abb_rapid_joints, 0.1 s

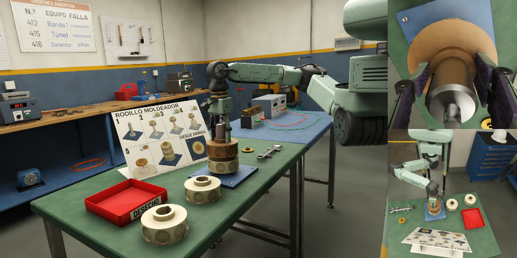R joints 47 105 -76 108 -71 98 -23, 672 75 955, 0 0 -100, 100 -5 0, 57. Torso joints 618. Base. Camera -29 759 1213, 77 -60 -22, -63 -77 -8
MoveAbsJ [47.0,105.5,-76.4,107.8,-70.9,97.8,-23.2], vmax, fine, tool0;
g_MoveTo 57.3;
Set_torso [618.4];
Set_base [0.0,0.0,0.0];

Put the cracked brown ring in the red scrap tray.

MoveAbsJ [46.9,106.5,-75.1,106.9,-69.7,98.9,-23.4], vmax, fine, tool0;
g_MoveTo 45.4;
Set_base [0.0,0.1,0.0];
